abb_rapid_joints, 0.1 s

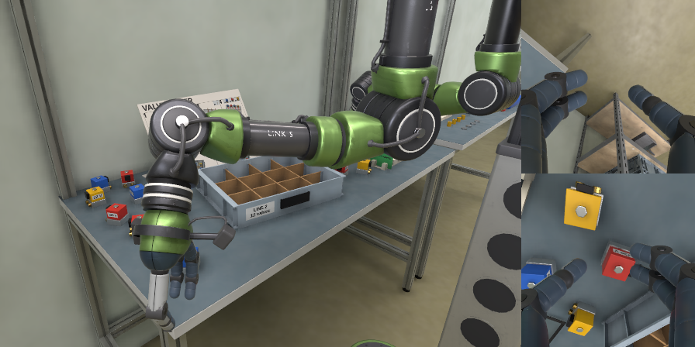R joints 6 -11 101 -29 -64 -128, 431 -303 101, -1 3 -100, -62 78 3, 42, tips 0 -30 146, 12 29 147, -12 29 147. L joints 65 -9 108 -36 -81 -115, 172 566 152, 0 0 -100, -64 76 0, 40, tips 0 29 145, 12 -28 146, -12 -28 146. Torso joints 816. Base. Camera -169 730 512, 66 -63 -41, -69 -72 1
T_ROB_R: MoveAbsJ [6.3,-10.7,101.0,-28.9,-63.8,-127.6], vmax, fine, tool0;
T_ROB_R: g_MoveTo 41.8;
T_ROB_R: Set_thumb [0.0,-29.8,145.7];
T_ROB_R: Set_index [11.5,29.1,146.9];
T_ROB_R: Set_middle [-11.5,29.1,146.8];
T_ROB_L: MoveAbsJ [64.9,-9.2,107.7,-36.2,-81.1,-114.5], vmax, fine, tool0;
T_ROB_L: g_MoveTo 39.6;
T_ROB_L: Set_thumb [0.0,28.8,145.1];
T_ROB_L: Set_index [11.5,-28.0,146.5];
T_ROB_L: Set_middle [-11.5,-28.0,146.5];
Set_torso [816.2];
Set_base [0.0,0.0,0.0];

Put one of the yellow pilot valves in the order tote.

T_ROB_R: MoveAbsJ [15.2,-12.9,102.6,-22.2,-55.9,-143.5], vmax, fine, tool0;
T_ROB_R: g_MoveTo 41.5;
T_ROB_R: Set_thumb [0.0,-29.6,145.7];
T_ROB_R: Set_index [11.5,29.2,146.8];
T_ROB_R: Set_middle [-11.5,29.0,147.3];
T_ROB_L: MoveAbsJ [64.8,-9.2,107.7,-36.2,-81.1,-114.5], vmax, fine, tool0;
T_ROB_L: g_MoveTo 39.8;
T_ROB_L: Set_index [11.5,-28.3,146.5];
T_ROB_L: Set_middle [-11.5,-28.3,146.5];
Set_base [0.1,-0.1,0.0];
